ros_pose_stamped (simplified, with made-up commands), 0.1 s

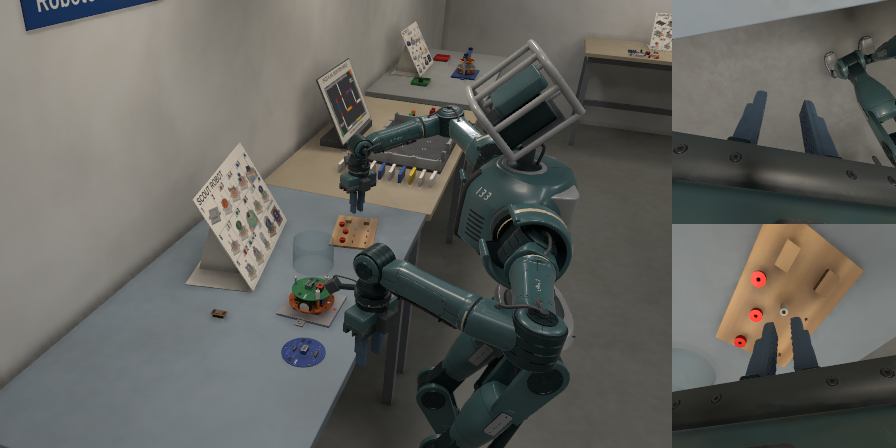R 412 -414 938, 0 -1 -100, -77 -64 1, 16. L 357 379 1022, -1 0 -100, -60 -80 1, 37. Base. Camera 379 1327 1819, 5 -88 -48, -100 -7 4
right_pose: {position: {x: 0.4125, y: -0.4140, z: 0.9380}, orientation: {x: 0.905, y: -0.425, z: 0.000, w: 0.004}}
right_gripper: {position: 0.0163}
left_pose: {position: {x: 0.3574, y: 0.3793, z: 1.0221}, orientation: {x: 0.948, y: -0.318, z: -0.003, w: 0.003}}
left_gripper: {position: 0.0372}
base: {forward: 0.0000, left: 0.0000, turn_left: 0.000}

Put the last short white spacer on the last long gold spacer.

right_pose: {position: {x: 0.4119, y: -0.4133, z: 0.9240}, orientation: {x: 0.905, y: -0.425, z: 0.000, w: 0.004}}
right_gripper: {position: 0.0193}
left_pose: {position: {x: 0.3578, y: 0.3792, z: 1.0222}, orientation: {x: 0.948, y: -0.318, z: -0.003, w: 0.003}}
base: {forward: 0.0000, left: -0.0001, turn_left: 0.000}
